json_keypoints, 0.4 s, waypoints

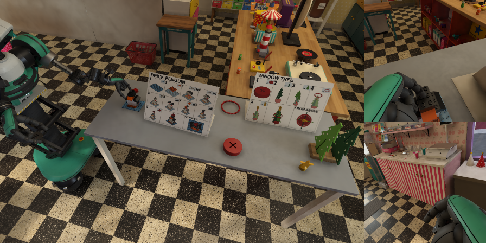R 610 -353 337, 68 24 -69, 34 -94 1, 30, tips 16 16 124, 15 78 125, 6 44 74, -10 40 66, -21 39 60. L 677 165 128, 53 -13 -84, -5 -99 13, 41, tips 15 -8 124, 16 -85 126, 7 -44 74, -10 -40 66, -22 -39 59. Base. Camera 1238 -651 929, -16 64 -75, 97 25 1
{"right": {"points": [527.6, -381.2, 419.9, 601.2, -329.4, 336.7, 617.8, -376.1, 337.1], "thumb": [15.5, 16.1, 124.5], "index": [14.8, 77.7, 125.4], "middle": [6.0, 43.5, 74.4], "ring": [-9.6, 40.2, 66.1], "little": [-21.5, 39.3, 59.8]}, "left": {"points": [613.5, 181.0, 228.4, 675.5, 134.5, 131.8, 678.5, 195.2, 123.9], "thumb": [14.8, -8.4, 124.4], "index": [15.8, -85.4, 125.9], "middle": [6.5, -43.9, 74.2], "ring": [-10.1, -40.4, 65.6], "little": [-21.7, -38.9, 59.4]}, "base": [0.0, 0.0, 0.000]}

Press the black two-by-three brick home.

{"right": {"points": [531.6, -379.8, 419.1, 605.0, -328.1, 335.7, 621.6, -374.7, 336.0], "thumb": [15.8, 15.8, 124.4], "index": [14.7, 77.5, 125.4], "middle": [6.0, 43.9, 73.7], "ring": [-9.4, 40.0, 65.3], "little": [-21.3, 39.4, 59.8]}, "left": {"points": [619.4, 184.9, 257.2, 678.0, 133.3, 160.8, 681.1, 195.4, 150.1], "index": [11.2, -87.8, 125.2], "middle": [6.5, -43.9, 74.3], "ring": [-10.1, -40.5, 64.9], "little": [-21.5, -38.9, 59.4]}, "base": [0.3, 0.1, 0.000]}
